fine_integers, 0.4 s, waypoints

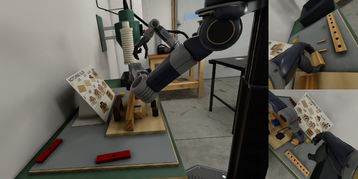R 503 -220 296, 0 1 -100, 77 64 0, 42, tips 15 18 124, 23 75 125, 6 75 125, -10 40 66, -22 39 60. L 537 -116 54, 0 0 -100, -69 73 0, 55, tips 15 -9 125, 24 -79 126, 6 -80 125, -10 -40 66, -21 -39 59. Base. Camera 131 722 417, 41 -85 -33, -91 -40 -11
50291,-21998,29589,-13270,-28406,-48,4182,1455,1805,12422,2325,7480,12504,578,7495,12532,-980,3985,6602,-2161,3939,5953,53724,-11636,5352,11631,-29156,-1,5502,1506,-945,12467,2400,-7928,12574,643,-7967,12529,-974,-4004,6598,-2134,-3924,5922,0,0,0

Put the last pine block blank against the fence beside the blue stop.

50294,-21997,29589,-13273,-28411,-33,4233,1460,1813,12423,2323,7484,12502,576,7500,12528,-983,3977,6602,-2145,3940,5959,53701,-11681,5757,11630,-29157,-4,3784,1602,-2637,12260,2347,-7251,12521,646,-7000,12392,-972,-4006,6134,-2034,-3924,5622,2,3,0
